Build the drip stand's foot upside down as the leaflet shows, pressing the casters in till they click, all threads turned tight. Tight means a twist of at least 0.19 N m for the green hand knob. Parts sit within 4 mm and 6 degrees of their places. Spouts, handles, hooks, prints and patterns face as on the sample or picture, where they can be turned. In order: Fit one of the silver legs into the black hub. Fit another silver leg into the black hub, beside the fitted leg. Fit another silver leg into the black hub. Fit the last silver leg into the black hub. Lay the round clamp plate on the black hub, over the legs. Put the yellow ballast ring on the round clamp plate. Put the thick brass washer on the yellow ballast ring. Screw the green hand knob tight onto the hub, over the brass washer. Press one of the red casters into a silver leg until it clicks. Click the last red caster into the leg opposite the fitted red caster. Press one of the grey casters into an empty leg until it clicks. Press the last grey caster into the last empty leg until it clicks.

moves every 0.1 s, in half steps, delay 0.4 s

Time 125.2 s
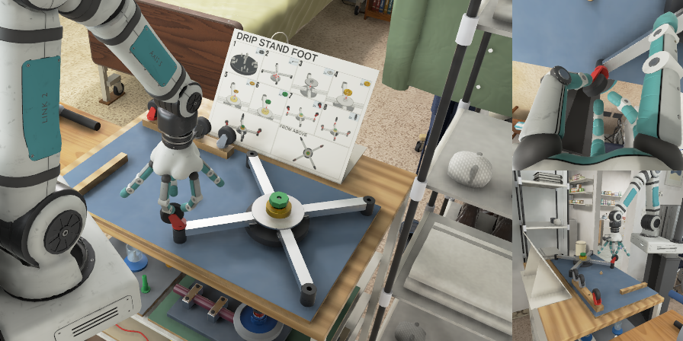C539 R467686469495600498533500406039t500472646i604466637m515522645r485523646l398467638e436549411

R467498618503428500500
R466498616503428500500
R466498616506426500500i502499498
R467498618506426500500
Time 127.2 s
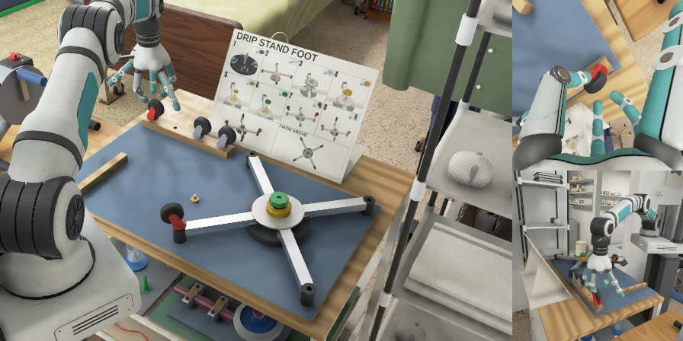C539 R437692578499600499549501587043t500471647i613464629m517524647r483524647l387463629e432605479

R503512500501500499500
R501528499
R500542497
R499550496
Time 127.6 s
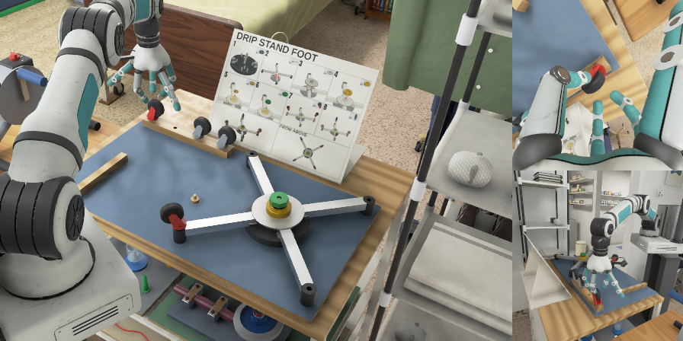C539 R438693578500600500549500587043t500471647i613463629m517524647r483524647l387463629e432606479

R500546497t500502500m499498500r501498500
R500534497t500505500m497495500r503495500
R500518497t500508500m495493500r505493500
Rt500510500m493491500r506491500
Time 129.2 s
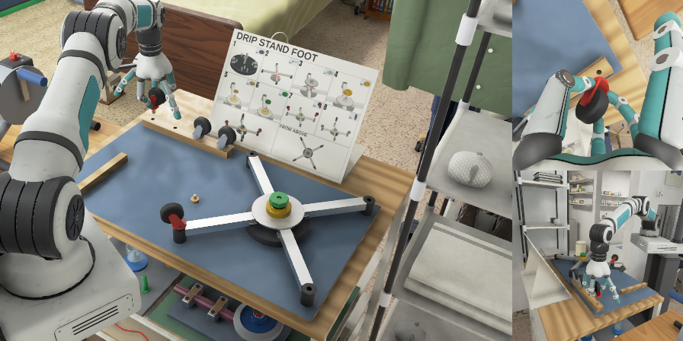C539 R440694577500600501548500588024t500480644i601467638m511517645r490517644l398467638e433603478

R613484430500482500500
R614496432499482499500i495502502r514472479l503501502
R614498432499482499500m486473479l503501502
R613498430500482500500
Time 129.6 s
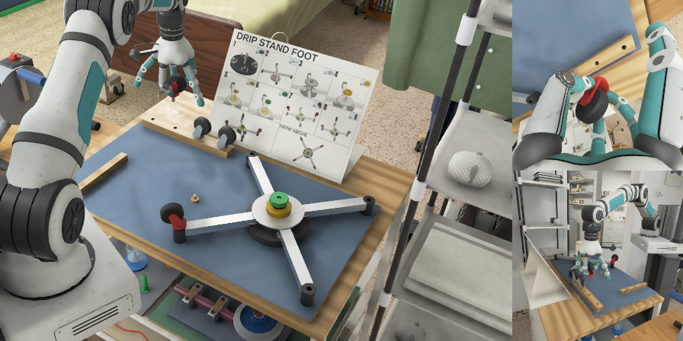C539 R460680565500600501538499592024t500480644i594470643m511517645r490517645l406469643e442588468

R613496430500482500500l501500500
R614496432499482499500
R614498432499482499500
R613500430500482500500m486472479r513472479l501501500
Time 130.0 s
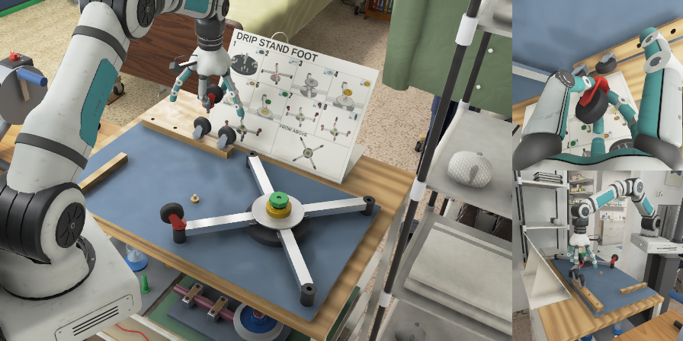C539 R485680551499600501525499597024t500480644i589471645m511517645r490517645l409470645e452581461

R613498430500482500500
R614496432500482497500
R614498432500482497500
R613498430500482500500
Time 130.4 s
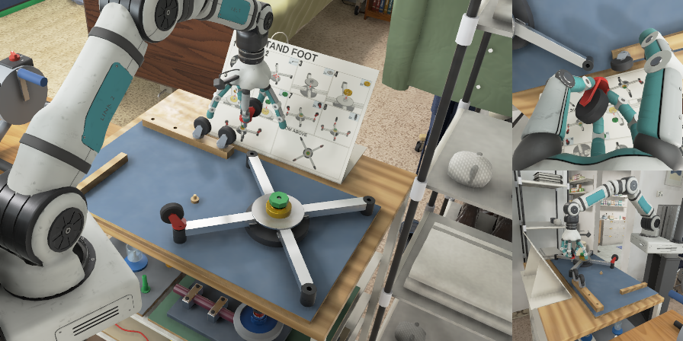C539 R509680537499600501512499599024t500480644i588471645m511517645r490517645l409470645e462579454

R613498430500482500500
R614502432499482499500m487472479r512471479
R613510433499482499500
R613530433501482499500
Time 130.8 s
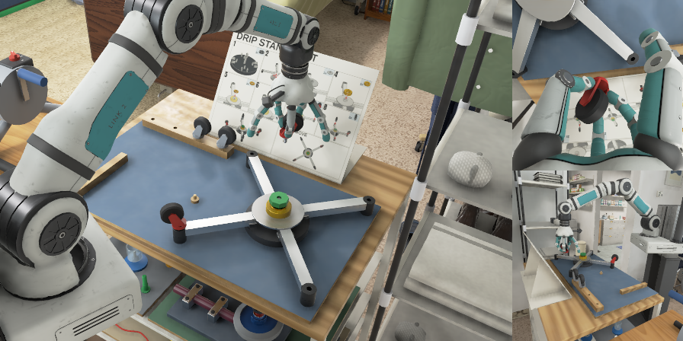C539 R534680523499600501498499600024t500480644i588471645m511517645r490517645l411471645e473582449

R611546432501482499500
R601556439500484500500
R585554448499486499500
R555538465500492497500m488472480
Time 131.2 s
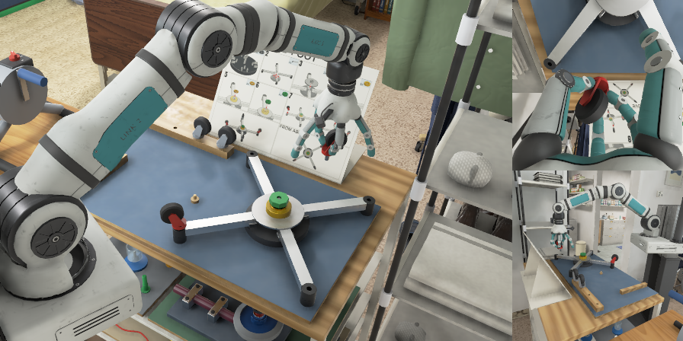C539 R561685507499600501483499599024t500480644i588471645m511517645r489517645l411471645e485590445

R528518480500496497500
R509504492
hold
hold
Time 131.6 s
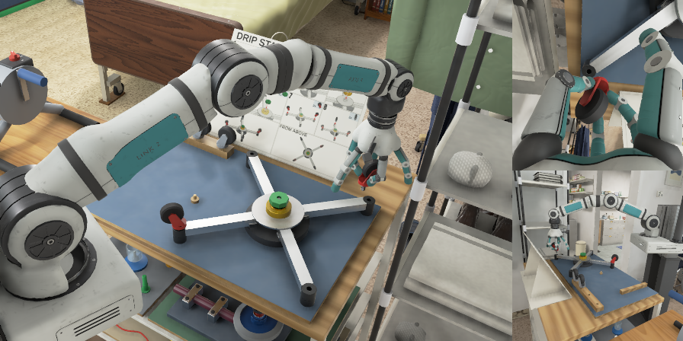C539 R577695498499600500475499597024t500480644i588471645m511517645r489517645l411471645e496604442

Rm489472480r511471480
hold
hold
hold
R496496498
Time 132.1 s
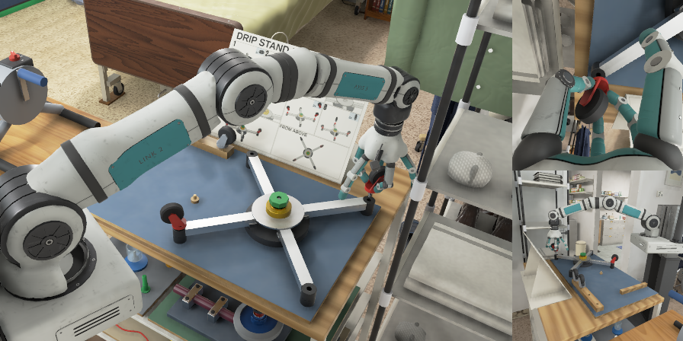C539 R578696497500600500474500597024t500480644i588471645m511517645r489517645l411471645e497606442

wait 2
R500498497
hold
R502498496503500500500
R502500493504504499500
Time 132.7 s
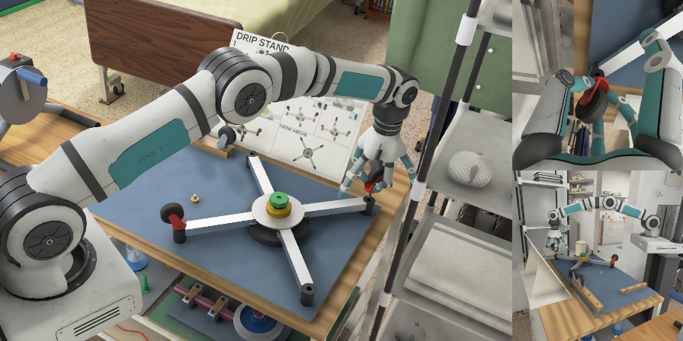C539 R577696497500600500474500597024t500480644i588471645m511517645r489517645l411471645e496605442

R502502490m490471480r510471480
R499506493501502499500
R499508499
R499506499
R499504499
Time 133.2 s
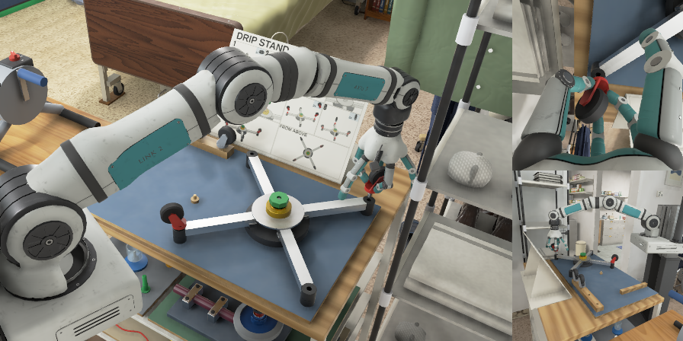C539 R578696497500600502476498597024t500480644i588472645m511517645r489517645l411471645e496604441

R499504499
R499506499
R499506499
R499506501500498500500
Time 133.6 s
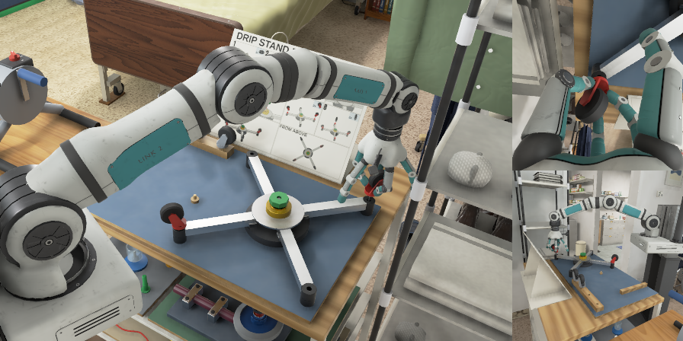C539 R578698497500600502476498597024t500480645i588471645m511516645r489517645l411471645e497604441

R499506501m491472481r509471480
R499506501501498499500
R499506499
R499508499
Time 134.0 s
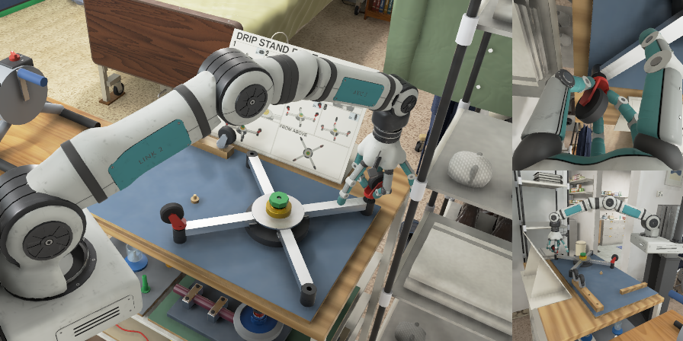C539 R578700497500600502476498597024t500480645i588471645m511516645r490517645l411471645e497606441

R499510499
R499510499
R497512497r508470480
R497518497
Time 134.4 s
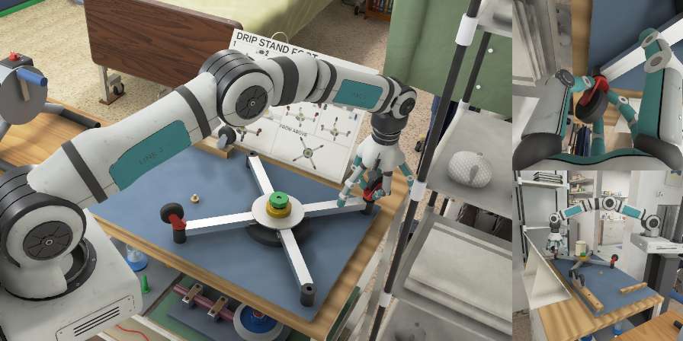C539 R578701497501600503475498597024t500480645i588471645m511516645r490517645l411471645e497606442

R497522497
R497526497m482475479r517475479
R497530497
R497534497
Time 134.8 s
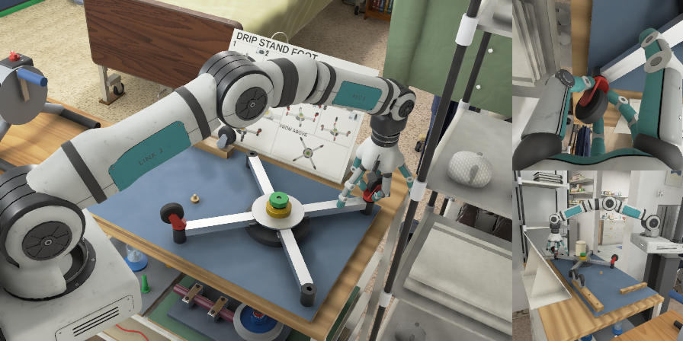C539 R578702497501600503475498597024t500480644i588471645m511516644r489517644l411471645e497607442

R497538497
R497542497
R501500499500500500500
R500500500499500501500
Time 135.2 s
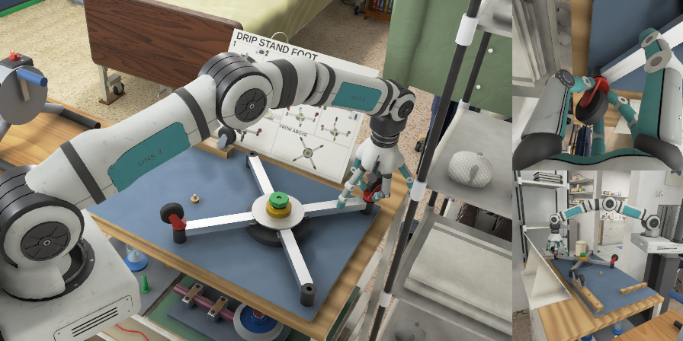C539 R578703497501600503475498597023t500481644i588471645m511516644r491518644l411471645e497608442

hold
hold
hold
hold
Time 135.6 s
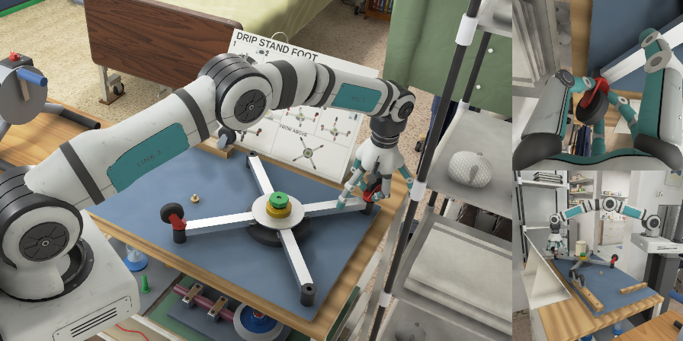C539 R578702497501600503475497597023t500481644i588471645m511517645r491518644l411471645e497608442

R497502497t500525483m487480485r512479486
Rt500509495m495493496r504492496
R497500497t500499500m501500500r501500500
Rm501500500r500501500
R497498497m502500500r500501500
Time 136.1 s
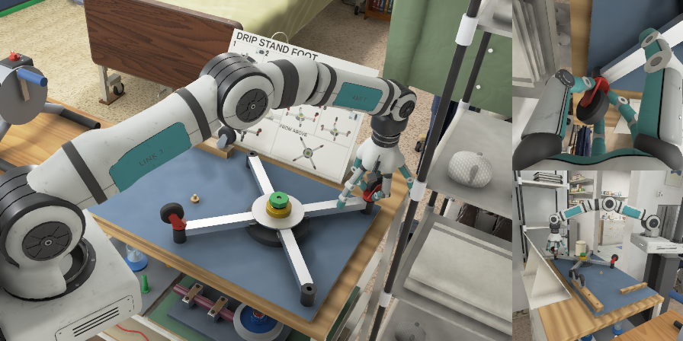C539 R578702497501600503475497597023t500481644i588471645m511516644r491518644l411471645e497607442

R497496497t500500499r499500500
R497490497t500497500i504499498m504503500r496503500l496499498
R497480497t500497500m505503500r496503500
R499460499t500497500
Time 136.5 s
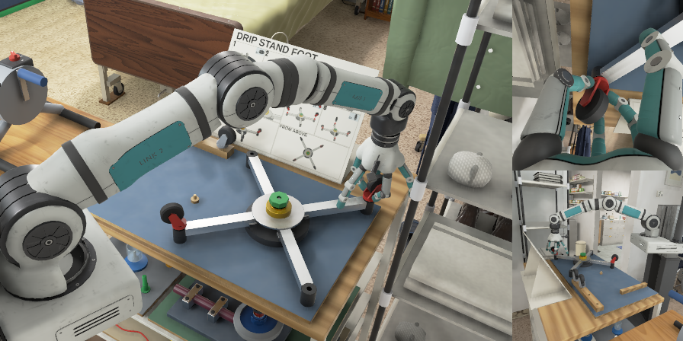C539 R578702497501600503475498597027t500478644i588471645m511519645r491519645l411471645e497607442

R497442500t500498501i508497496m502502501r497502501l491497495
R488440505500502500500t500498501i515495491m502502501r497501501l488496493
R473450512500506500500t500497502r497501501l487495492
R448470526499512499500i510496493l488496491
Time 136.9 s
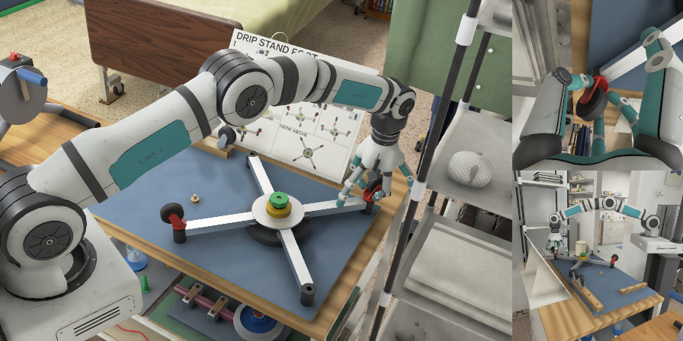C539 R578700497501600503475498597034t500475644i591471643m514521645r488522645l408471643e496604441

R424486541500518497500t500498501i507497494m501501501r498501501l491497493
R402496553500522497500i506498495
R392496557500526497500i505499496
R389498560499526496500l498499498
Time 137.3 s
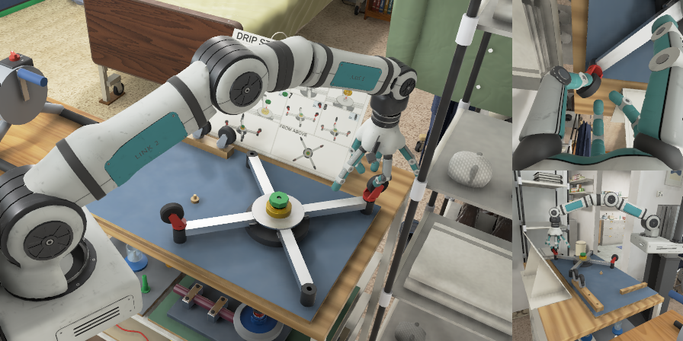C539 R574689500501600503478498597040t500472646i605466636m516523646r485523646l395466636e492596442

R389498560499526496500i502499498
R390498561500526497500
R392498560500526497500l499500499
R390498558499526496500
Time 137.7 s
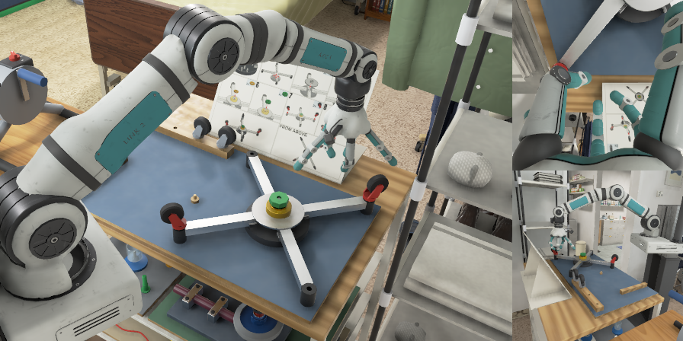C539 R553688511504600502495498600042t500471646i611464630m517524647r483524647l389464631e480586446

R390498558499526496500
R392498560499526496500
R392498560500526497500
R392498560499526499500
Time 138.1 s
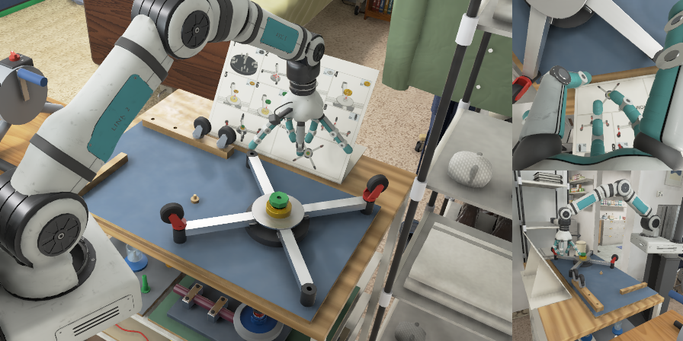C539 R530688525508600500514499599042t500471646i612463629m517524647r483524647l388464630e468581452

R395500557499526499500
R406510552497524497500
R422520542499520499500
R450520525500512500500
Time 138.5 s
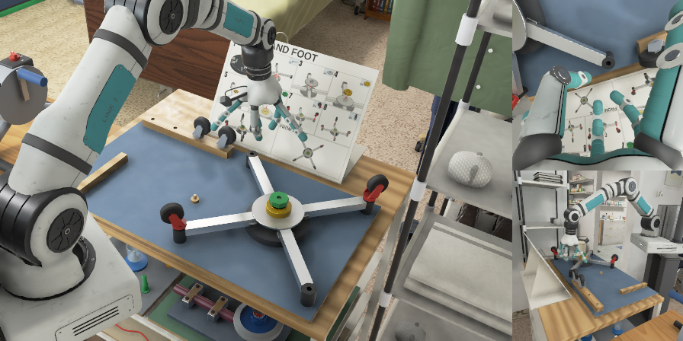C539 R507688538511599497533499594042t500471646i613463629m517524647r483524647l387464629e457582459

R474514510500506500500
R490506501
hold
hold
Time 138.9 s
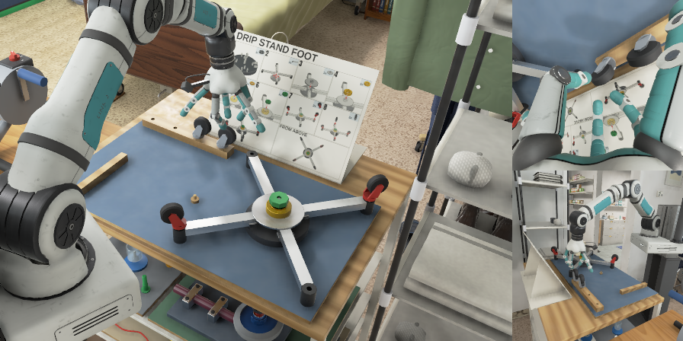C539 R488691549512599493548500588042t500471646i613463629m517524647r483524647l387464629e451587465

hold
R500498497
hold
R502498496
